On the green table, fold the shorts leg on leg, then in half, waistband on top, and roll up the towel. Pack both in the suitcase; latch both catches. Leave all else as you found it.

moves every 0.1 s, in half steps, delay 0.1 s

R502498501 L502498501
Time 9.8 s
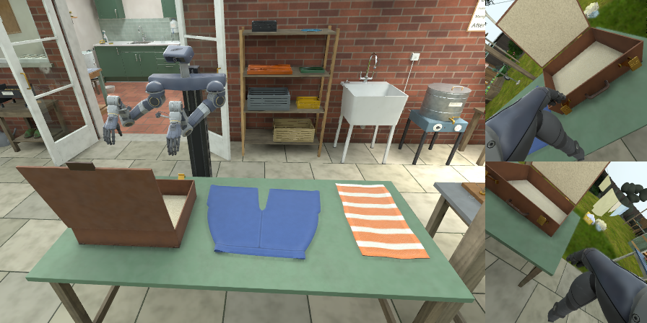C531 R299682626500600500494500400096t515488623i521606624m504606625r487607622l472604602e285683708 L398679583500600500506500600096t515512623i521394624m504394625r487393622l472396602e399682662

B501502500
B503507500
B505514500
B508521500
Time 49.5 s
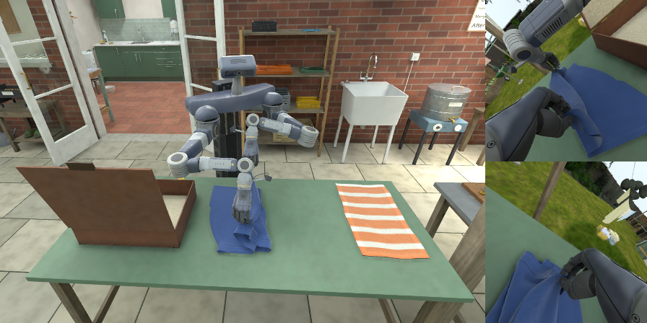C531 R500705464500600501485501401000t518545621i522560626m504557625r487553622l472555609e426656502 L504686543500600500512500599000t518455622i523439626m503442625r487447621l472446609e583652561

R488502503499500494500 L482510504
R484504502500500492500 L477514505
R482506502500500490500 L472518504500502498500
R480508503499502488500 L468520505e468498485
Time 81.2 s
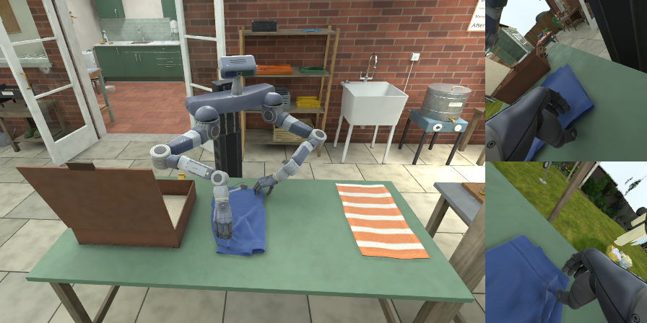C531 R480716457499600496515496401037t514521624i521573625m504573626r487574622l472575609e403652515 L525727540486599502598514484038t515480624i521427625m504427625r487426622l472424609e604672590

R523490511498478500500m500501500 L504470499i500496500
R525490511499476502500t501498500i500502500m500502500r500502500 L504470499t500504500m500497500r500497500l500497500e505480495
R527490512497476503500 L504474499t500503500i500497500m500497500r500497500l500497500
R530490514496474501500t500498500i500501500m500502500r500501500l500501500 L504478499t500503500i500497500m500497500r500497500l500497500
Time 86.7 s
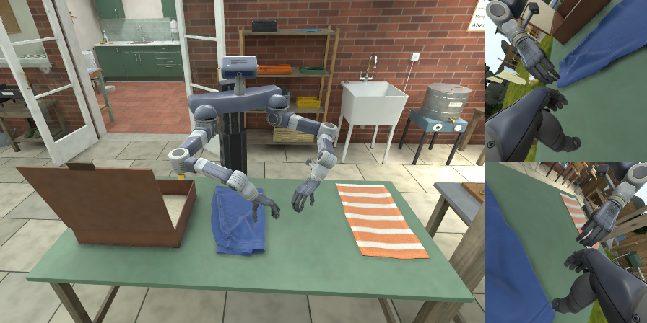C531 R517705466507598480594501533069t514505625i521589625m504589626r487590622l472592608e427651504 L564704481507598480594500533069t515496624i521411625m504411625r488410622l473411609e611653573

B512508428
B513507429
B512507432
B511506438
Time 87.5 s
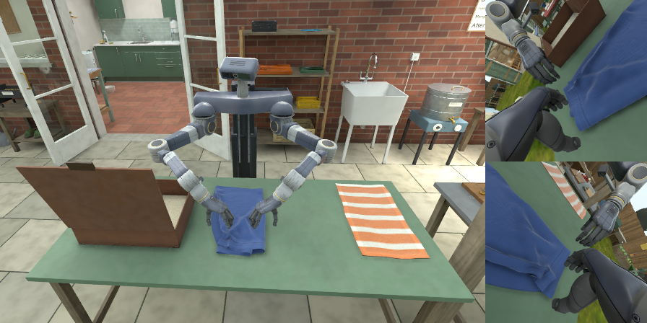C531 R469705459499598479600500496069t514505625i521589625m504589626r487590622l472592608e398651529 L518704456499598479600500496069t515496624i521411625m504411625r488410622l473411609e596653523

hold
hold
hold
hold
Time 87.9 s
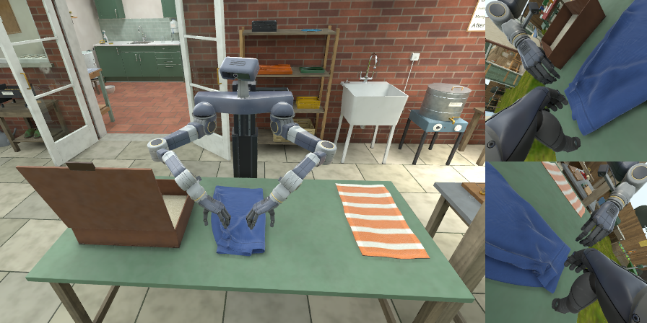C531 R467705459499598479600500495069t514505625i521589625m504589626r487590622l472592608e397651531 L516704455499598479600500495069t515496624i521411625m504411625r488410622l473411609e594653519

hold
R500502502502500500500l501499500 L500502500t500499500i500501500m500501500r500501500l499498499
R502504501i500499500r500499500 L500504500502500501500t501500500m501500500r500502500l499499500
R504508501503500497500t501501500m500499500 L499508496506502501500t500495500i500503500m500501500
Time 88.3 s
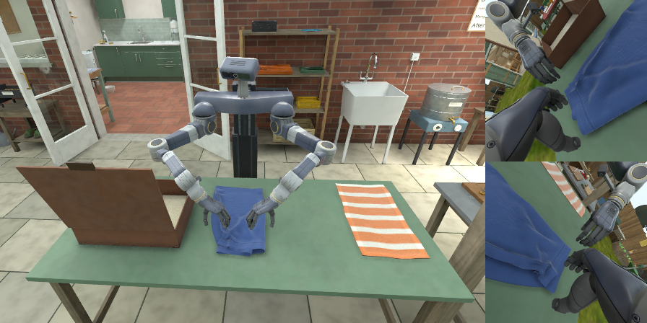C531 R467705459499598480600500495069t514505625i521589625m504589626r487590622l472591608e397652531 L517704455499598479600500495069t515495624i521411625m504411625r488411622l473412610e594653519

R504512501507500494500t501500500m501500500r500498500l500499500 L499514494509502502500t500497500m500503500r500502500l500499500
R504516499509502494500t501504500i500497500m500499500 L498518490509500502500t500494500i500504500m500502500
R504520499509502496500t500501500i500499500m500499500l500499501 L499520488509502502500t500499500i500502500m500503500r500502500l500501500
R504520499511500495500t500504500i500497500 L497524488511502504500t500496500i500503500m500501500r500502500l500501500
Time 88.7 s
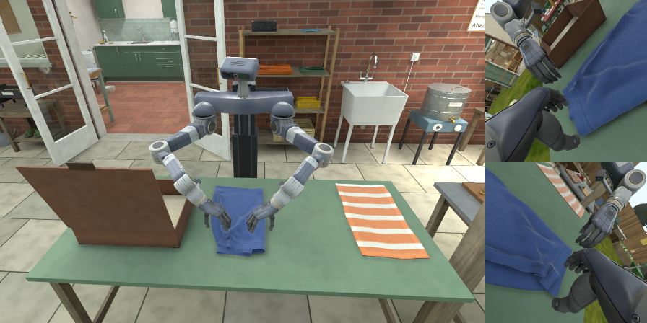C531 R468709459502599485600497494066t515506625i521587625m504588626r487588622l473590608e399654530 L516708453497599486600502494062t515491625i521415625m504413625r488413622l473411609e590656517

R506522499511500493500t500499500i500499500r500499500 L500526490511502504500t500499500i500501500m500503500r500503500l500501500
R506524499511502493500t499500500i499500500m500499500 L500528490511502502500t500497500i500502500m500501500l500501500
R506526499511502493500i499500500r500499500l500499500 L497528488511502502500t500499500m500503500r500502500l500502500
R506526499509500496500t500501500m500498500r500499500 L497528488509502502500t500497500i500503500m500501500l500502500
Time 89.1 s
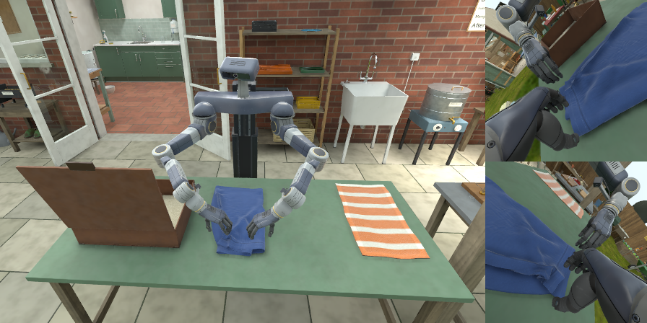C531 R470714458507600494599493493065t515507625i521586625m504587626r487587622l473589609e402659528 L516714450495600495600505492057t515489625i521417625m504416625r488416622l473413610e584659514

R506526499507500496500t500499500m500500499r500499500l500499500 L498530490507500503500t500499500i500502500m500503500r500502500l500502500
R506526499t501504500i500497500m500499500r500499500e517510492 L499528494506500501500t500496500i500502500m500501500
R506524501501500498500t500501500i501499500m500499500 L499526496t499500500i500500501m500502500l500501500
R504524501502500500500t500504500i501498500 L498526499t500501500i500499500
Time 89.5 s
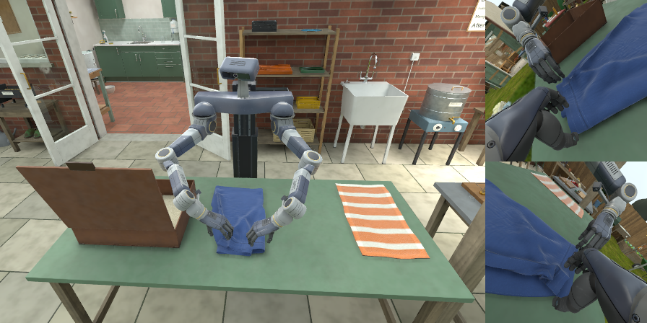C531 R471720458509600498599490492062t515508625i520584625m504586625r487586622l473588609e406662526 L515721448494600500599506492053t515486625i521419625m504418625r488418622l473416610e576662512

R504526501t500499500i500501500 L498528499500500500500
R504528499i500501500 L500530500t500501500
R504528499 L498530500
R502522501 L500524500
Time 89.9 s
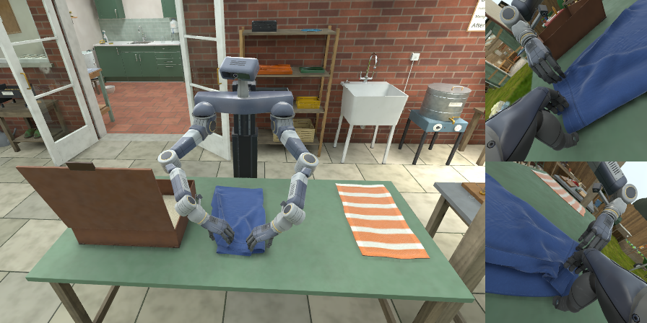C531 R472727457510600499599490492061t515509625i521585625m504585625r487586622l473588609e409665525 L515728447494600501599507492054t515487625i521418625m504419625r488418622l473416610e572665511

R500514502 L500514502i500501500e487500497
R501506504
Lm500499500
L501500504
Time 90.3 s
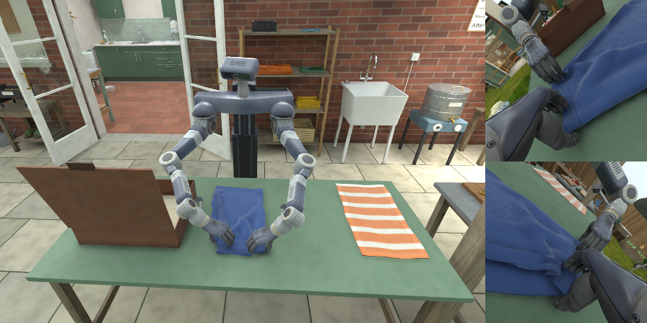C531 R472730457510600499599490492062t515508625i521585625m504585625r487586622l473588609e410667525 L515731447493600501599507492053t515488625i521419625m504419625r488418622l473416610e570666511

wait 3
L499498504
hold
L499498504
hold
Lm500498501
hold
R500504502 L501502504
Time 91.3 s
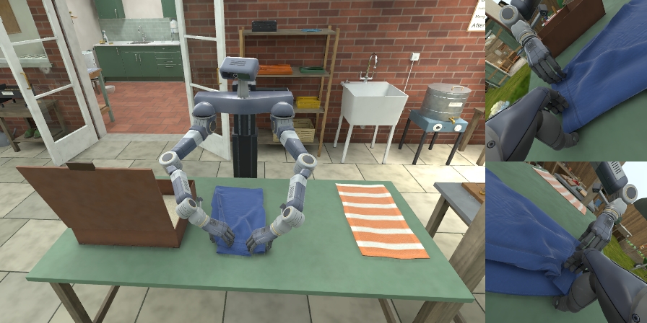C531 R472729457510600499599490492062t515508625i521585625m504585625r487586622l473588609e410667525 L515731447494600501599506492054t515488625i521419625m504418625r488418622l473416610e570666511

R500512502 L501506504
R500514502 L500510502
R500510502 L500508502
R500508502t500502500i500498500m500499500r500493500l500493500 L499508504t500497500i500501500m500501500r500506500l500506500
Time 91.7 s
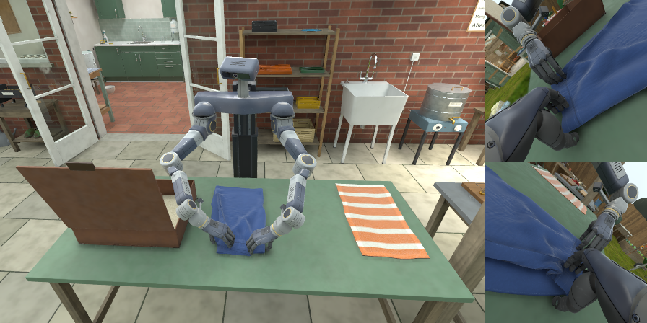C531 R473731457510600499599490492062t515508625i521585625m504585625r487586622l473588609e411668525 L515731447493600500599507492054t515488625i521419625m504418626r488418622l473416610e570666511

R502508501500500498500t500508500i500495500m500498500 L499510502500500500500t500492499i500504500m500502499
R504508501t501517499i500491500m500496500 L497508503t501484498i500508499m500504499
Rt502529496i500487499m500493499 L495508503500500502500t502473495i500513499m500507499r500503500
R506508501501500496500t502527496i500488499m500492499r500497500l500498500 L497508503t502476495i500514498m500508499r500503500l500503500
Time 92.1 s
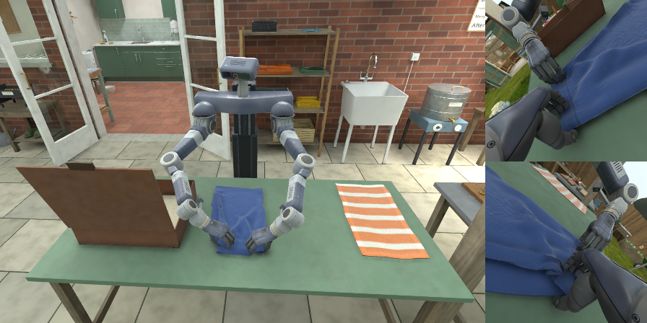C531 R473731457510600499599490492052t515514624i521579625m504583625r487580622l473581609e411669525 L514732447493600500599507492041t515478623i521422625m504422624r488423622l473422610e569667511

R507506503t502525493i500486497m500488498r500493500l500493500 Lt501480494i499515497m500509499r500506500l500505500
R505504503499500496500t500511497i500489498m500489499r500490500l500490500 L501506504500500500500t500491498i499513498m500508500r500507500l500508500
R502502501t499500501i500494500r500490500l500491500 Lt499501501i500506500r500508500l500508500
R500502502500502498500t499495503i500499501r500495500 L497502503t499505503i500501501m500502501r500504500l500505500
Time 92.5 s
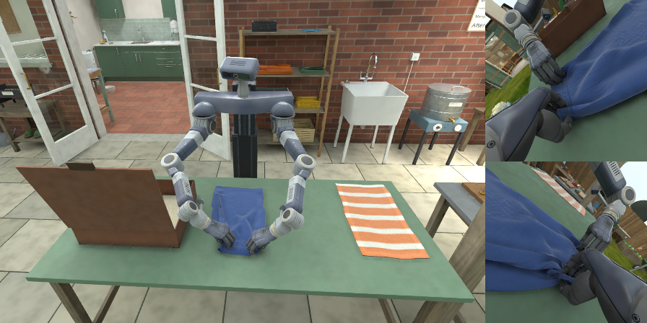C531 R475732457513599499599487492013t517540619i521564623m504572624r487572622l473573609e412670525 L513732447491600501599509492008t517457619i520437623m504432624r488430622l472428610e569667511

R500502502500502498500t499490503i500504501m500499501r500501500l500501500 L497502503500500502500t499510504i500497502m500499501r499500500l500500499
R500502502500500498500t499488503i500506501 Lt499513504i500494502r500498500l500498500
R502504501499500496500t499487502i500507501r500503500l500503500e505500495 L497502505t499513503m500498501r500498500l500497500
R504504501499500496500t499495502i500503501m500501501r500496500l500496500 L497504503500500502500t499510503i501497501m500501501r500501500l500501500
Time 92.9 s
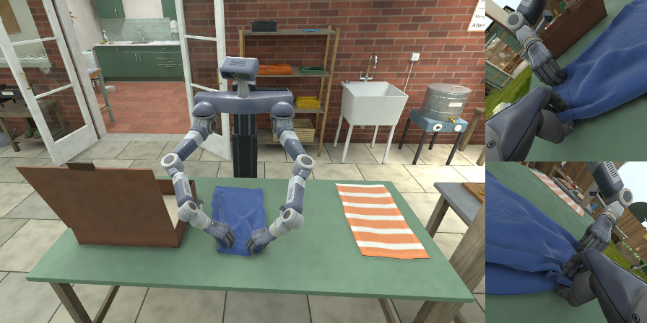C531 R475732457515599498598485492023t516531623i521568624m504570625r487571622l473572609e412671526 L512732447490599501599510492016t516465622i520435625m504432624r487431622l472430609e569668511

R502504501499500496500t499502500i500498500 L499506502t499510503l500501500
R502506501501500496500t500510498i500493499m500498499 L499506502500500502500t499505501m500499500r500506500l500506500
R504508501501500496500t501521493i500488497m500495498r500498500 L499508502499500504500t500496499i500504499m500501499
R506506501499500494500t502525491i499486496m500493498l500499500 L499508502t501485496i499509498m500504499r500505500l500505500
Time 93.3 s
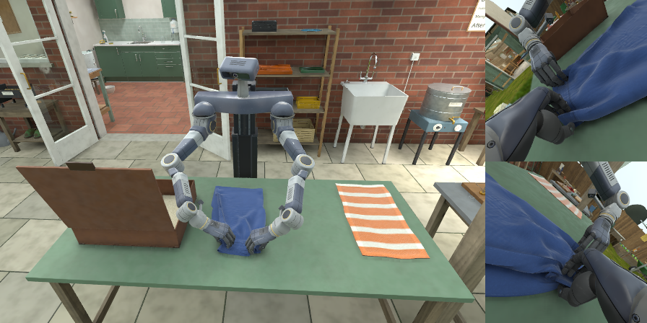C531 R476732457518598498598482492019t516534622i521565624m504570625r487566622l473568609e412671526 L511732448488599501599512492021t516469623i521434625m504432625r487435622l472433609e568668511

R504502501498500492500t502520492i499489497m500493499r500498500l500498500 L497508505501500504500t502476491i499514496m500507498
R502502501500500492500i499490497r500498500l500497500 L495504505501502506500t502478491i499513496m500507498
R502502501500500490500t501514494i500488497m500495499r500497500l500497500 L497502503499502506500t502484493i500511496m500506498r500502500l500502500
R502502501498500490500i500487496m501495499r500497500l500497500 L497502503499500506500i500511496r500502500l500502500
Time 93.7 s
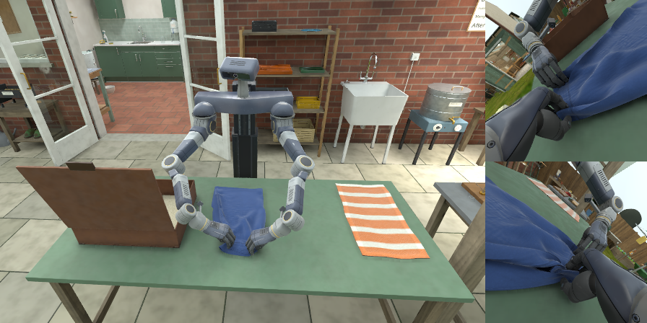C531 R477732457524597498597476492004t517544619i520562624m504565624r487564622l472566609e412673526 L511732447485599501598515491000t516454619i521441624m504439623r487438622l472436609e568669512

R502502501498500490500t502515494i500486496m501495499r500497500l500497500 L497502505502500508500t502486494i500512496m500504499r500502500l500503500
R502502501500500492500t501516493m500495499r500497500 L499502504502500508500t502485493r500502500
Ri499485495m500495498l500498500 Li499514495m500504499r500502500l500502500
R502502501t501517492m500494498r500497500l500498500 Lr500502500
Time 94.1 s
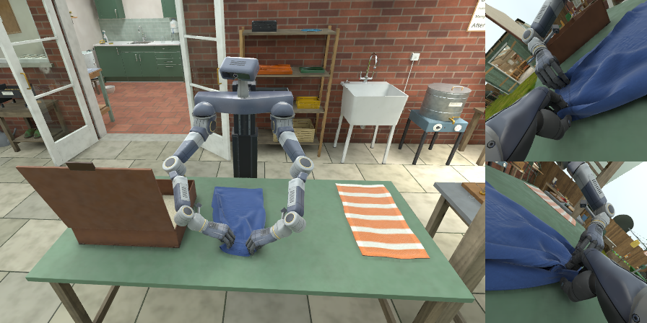C531 R478732457531595497595469492003t517545620i521562625m504563624r487561622l472563609e413675528 L510733447480598502598520491000t517453619i522440624m504441623r487441622l472439609e567670512

Lt501485493m501504499r500502500l500502500
Ri500484495 Li499515495
Rl500499500 Lt502484492m500504499
Rt501518491m500494498 Lm500505499r500501500
Ri499484494r500499500l500499500 Lt502483492l501501500
Rt501519491r500498500l500499500 Li498516494r500501500
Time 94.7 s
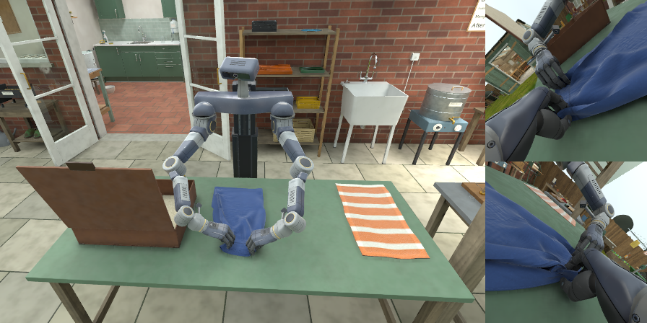C531 R478732457531595498595469492002t517545620i521562625m504562624r487559622l472561609e413676527 L510732448479598502597521491000t517453620i522440625m504441623r487443622l472441609e567670512

Ri499483494 Lm500505498r500501500
Rm500494498 Lt502482491r500502500l500501500
R499500502l500499500 L501500504i500517494
R499498502m501493498 L501498504i500517494l500501500
R501494506498500500500t501520491 L500494508498500500500m501505498
R502488510496500501500i499482493r500498500 L501486512496500499500m501506498l500501500
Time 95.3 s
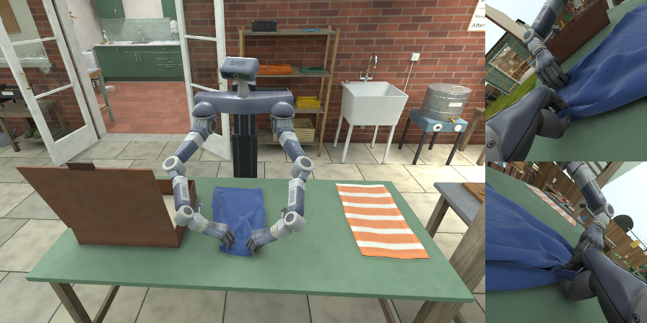C531 R478732457531595498595469492002t517545621i521562626m504561624r487558622l472559609e412675528 L510732448479598502597521492000t516453620i522440625m504442624r487446622l473443609e567670512

R501482512495502503500t501520490l500499500 L501480514496500499500t502482491i498517493
R501478514495500503500t501520490m500492497 L501476514494500499500
R502478516494500501500 L500474516494500499500i499518493r500501500e531494509
R502476516494500501500 L500474518494500499500t503481491e533490509
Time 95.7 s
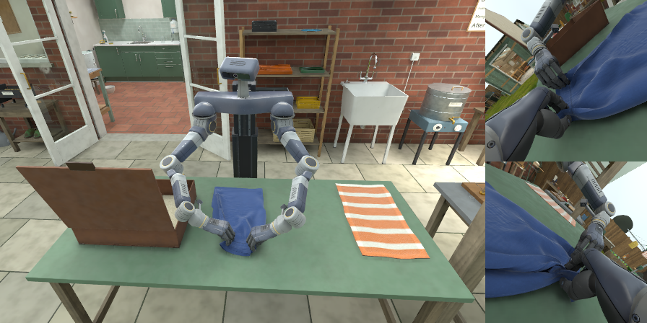C531 R478729459529596494595471493001t517545621i522562626m505561625r487557622l472558609e408675530 L510729450480598498598520491000t515453620i520440625m504443624r487446622l472444609e575671514

R502476516495500503500i498481493r500499499 L502474518494500499500e529492510
R502478516495500503500t501521490 L502476518494500501500l500501500e525494509
R502478516494500501500i499481493l500499500 L500476518494500501500m500506497e525494511
R502478518494500501500r500499500 L501476520494500499500m500507497
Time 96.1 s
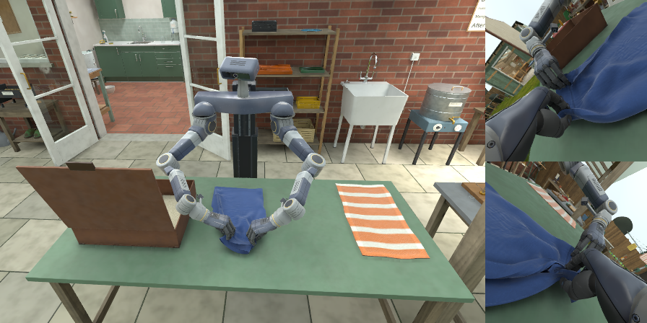C531 R478724462527596490596472494001t517545621i520562626m504560625r487556622l472558609e403673533 L511723453480598493598519490000t516452621i523440626m505442624r487447622l472444609e583669517

R501478522492500502500t502521489i500480493r500498500e476484512 L501474522492500500500
R500476527490500502500m500492497e475484514 L502472526492500500500
R501474529490500502500e477492518 L503470530492500500500t502481490r500501500
R502472528490500502500t501522489 L501468533490500500500
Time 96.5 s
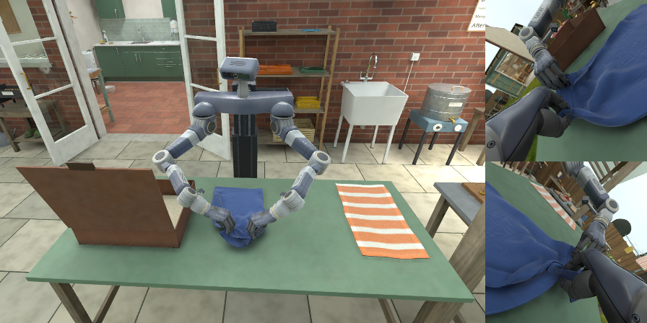C531 R479719466526595484596473496001t517545622i521562626m504561625r487555622l472557609e398671536 L511718457481597488598518489000t516452621i523440626m504443624r487447622l472445609e590667520

R503472530490502502500l500499500 L502470534490500500500
R501472533489502505500 L502470536490500500500
R501474533489500505500i499480492m501492496 L502468536488500501500
R501474531490500502500 L502468534488500501500
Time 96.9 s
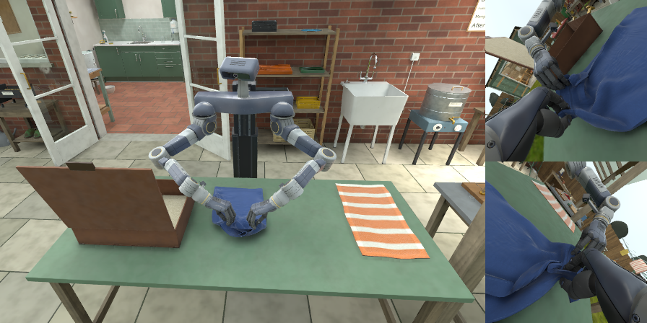C531 R479713472523594476597476497001t517545622i521562626m504560625r487555622l472556609e392668541 L511711464481596480598517488000t516452621i523440626m504443624r487447622l472445609e597666526

R501474531490500502500e479482517 L501470533490500500500
R503476530490500502500e481480515 L501472533492500500500
R502478526490500502500i497480492 L501474531492500500500e522482515
R502480524492500502500 L501478529492500500500
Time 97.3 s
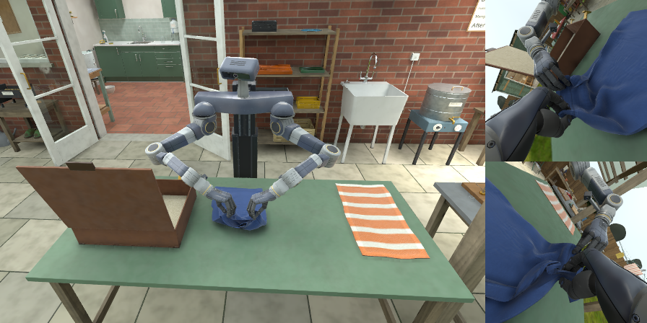C531 R479708478521593469597477499001t518545622i523561626m505560625r487555622l472556609e387664545 L511704471480594472598516486000t516452621i523440626m504443624r487447622l472445609e604664530

R501482522492500502500 L502480526492500500500
R500484518494500501500 L501482522494500499500
R502488516496500501500 L502488516496500499500
R500492510496500501500m500492497 L500492510496500501500
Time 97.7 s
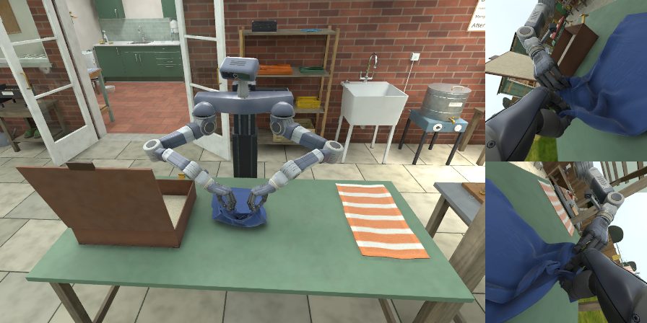C531 R479704483520591463598479500001t517545622i521562626m505560625r487555622l472556609e385662548 L512700476481592466598515486000t516452621i523440626m504443624r487447622l472445609e608661534

R499496506 L499494506
R501498504
L500498502
hold
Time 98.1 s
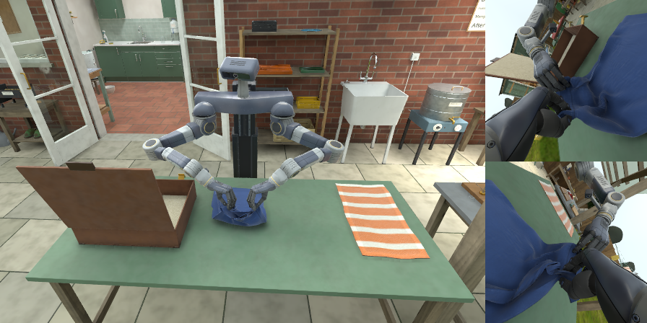C531 R479703484519590462598479500001t517545622i521562626m504560625r487555622l472556609e384661549 L512699477480591465598515485000t516452621i523440626m504443624r487447622l472445609e608661535

hold
B496500500
B486500500
B471500500
B458500500
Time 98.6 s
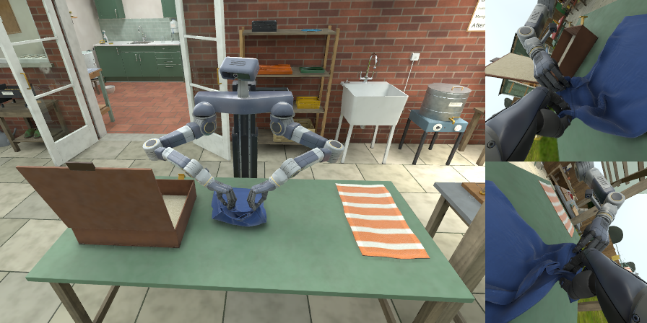C531 R480703485519591462598479500001t517545622i521562626m504560625r487555622l472556609e384661551 L512700479480592465598515486000t516452621i523440626m504443624r487447622l472445609e609661537

B449500500
B444500500
B444500500
B449500500
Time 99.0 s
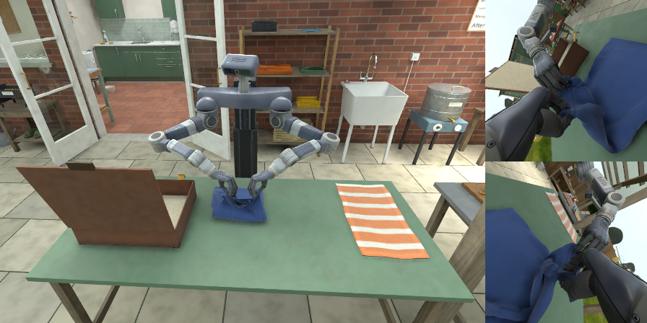C531 R481702508519590462598479500001t517545622i521562626m504560625r487555622l472556609e385661573 L513698502480591464598515485000t516452621i523440626m504443624r487447622l472445609e610661559

B459500500
B471500500
B485500500
hold
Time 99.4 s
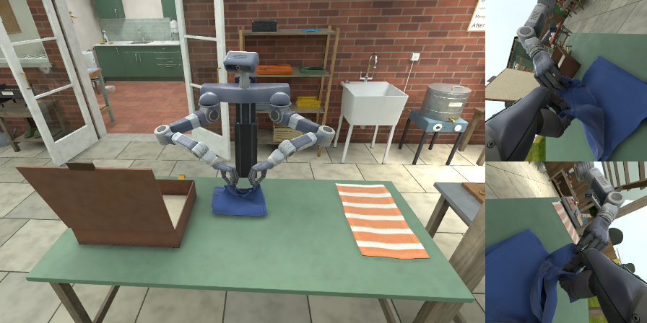C531 R482702527519590461598479500001t517545622i521562626m504560625r487555622l472556609e386661592 L514699521480591464598515485000t516452621i523440626m504443624r487447622l472445609e611661578

hold
hold
hold
hold
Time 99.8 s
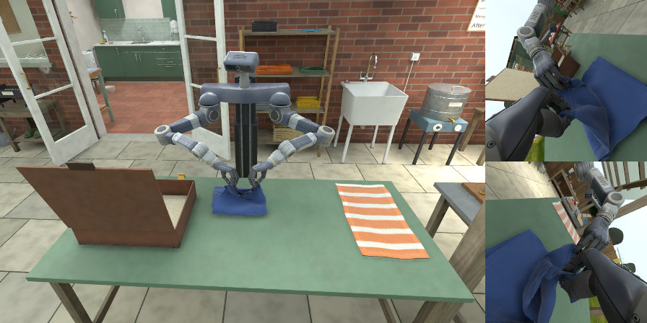C531 R482703527519591462598479500001t517545622i521562626m504560625r487555622l472556609e387661593 L514699520480592465598515486000t516452621i523440626m504443624r487447622l472445609e611661578

hold
hold
hold
hold
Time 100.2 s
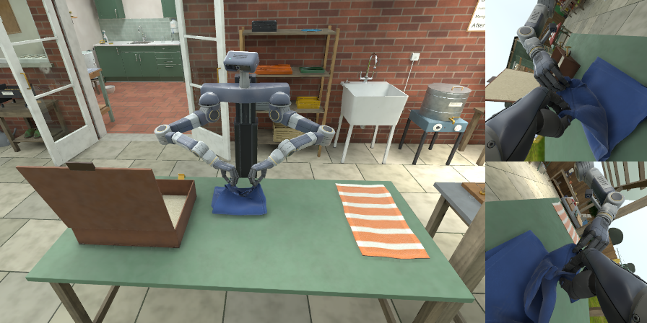C531 R482703528519590462598479500001t517545622i521562626m504560625r487555622l472556609e386661593 L514699522480591465598515486000t516452621i523440626m504443624r487447622l472445609e611661579

hold
R499500506498500500500 L499500506498500500500
R500502508494500501500 L500502510494500499500
R500506510490502502500 L501508514489500498500
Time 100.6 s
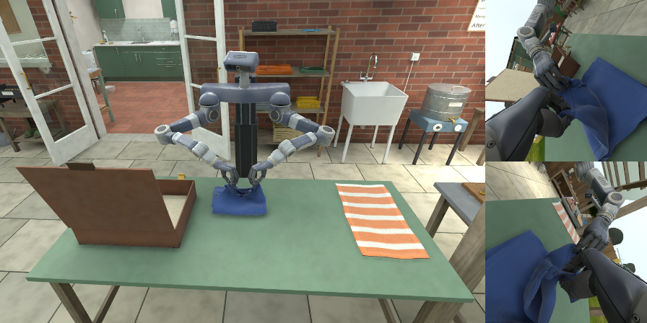C531 R482703528519590461598479500001t517545622i521562626m504560625r487555622l472556609e386661593 L514699522480591464598515485000t516452621i523440626m504443624r487447622l472445609e611661579

R501510512488502503500 L502510518487498499500
R502512516484502504500 L501514520485498499500
R500514518481502505500 L500516525481498498500
R501514520481502505500 L502518526479498499500
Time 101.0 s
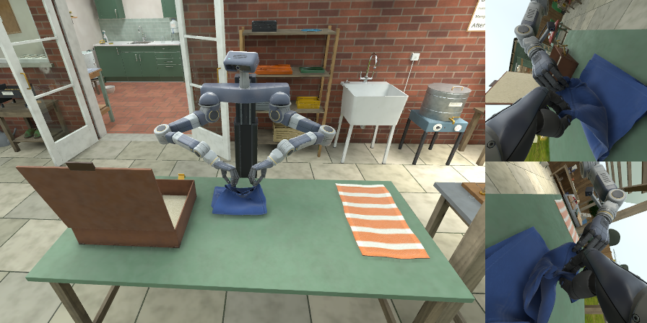C531 R482705530517587453598482501001t517545622i521562626m504560625r487555622l472556609e385661596 L514701524482588456598513485000t516452621i523440626m504443624r487447622l472445609e613662583

R501516520478502503500 L502518528479500499500
R503518520478502503500 L501520529479500497500e515510527
R503518520481502505500 L501522529479498497500e511516528
R500516518481502505500 L502522526479498499500i497519493e506530534
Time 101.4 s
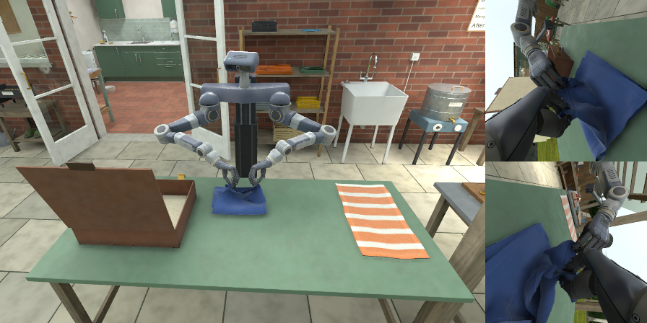C531 R482709533514578439599485502001t517545622i521562626m504560625r487555622l472556609e383665601 L515706530483579442598509484000t516452621i523440626m504443624r487447622l472445609e617665589

R500516516481502505500 L501518522482498500500e502538536
R502516516482502504500 L501518522484498500500e498542537
R502516516484502504500 L499520523483498498500l500501500e495546540
R502516516484502504500 L501522522483498498500e492550547
